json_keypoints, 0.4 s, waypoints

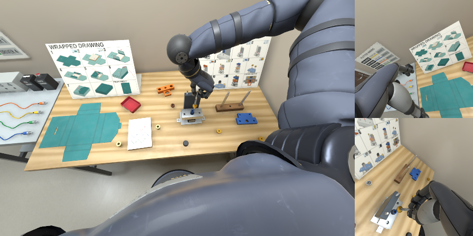R 406 -228 229, 5 12 -99, -29 -95 -13, 0, tips 14 35 125, 20 49 122, 4 50 122, -10 40 66, -21 39 60. L 509 343 457, 0 0 -100, -100 0 0, 96, tips 15 12 123, 23 -106 124, 6 -106 125, -10 -40 66, -21 -39 59. Base. Head -21 61. Camera 113 -22 643, 46 -18 -87, -36 -93 0
{"right": {"points": [400.7, -242.4, 347.7, 409.2, -218.6, 230.0, 403.4, -237.5, 227.5], "thumb": [14.0, 35.1, 125.2], "index": [20.1, 48.7, 121.7], "middle": [3.9, 50.1, 121.6], "ring": [-9.7, 40.2, 66.1], "little": [-21.4, 39.1, 59.6]}, "left": {"points": [509.2, 343.5, 577.3, 451.1, 343.4, 457.4, 567.1, 343.5, 457.2], "thumb": [15.1, 12.3, 123.0], "index": [23.2, -105.5, 124.3], "middle": [5.9, -106.2, 125.3], "ring": [-10.0, -40.2, 66.1], "little": [-21.4, -39.1, 59.4]}, "base": [0.0, 0.0, 0.000], "head": [-0.372, 1.058]}

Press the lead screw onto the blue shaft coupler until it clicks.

{"right": {"points": [407.1, -238.9, 343.9, 415.5, -213.9, 226.4, 410.1, -233.0, 223.7], "thumb": [14.0, 41.5, 123.7], "index": [19.5, 47.9, 121.4], "middle": [4.1, 48.5, 120.6], "ring": [-9.8, 40.4, 66.0], "little": [-20.8, 39.1, 59.8]}, "left": {"points": [508.3, 342.0, 578.2, 450.2, 342.0, 458.2, 566.2, 342.0, 458.2], "thumb": [15.1, 12.0, 123.1], "index": [22.6, -105.7, 124.2], "middle": [5.5, -106.2, 125.3], "ring": [-10.1, -39.9, 66.5], "little": [-20.9, -39.1, 60.1]}, "base": [0.1, 0.0, 0.000], "head": [-0.370, 1.057]}
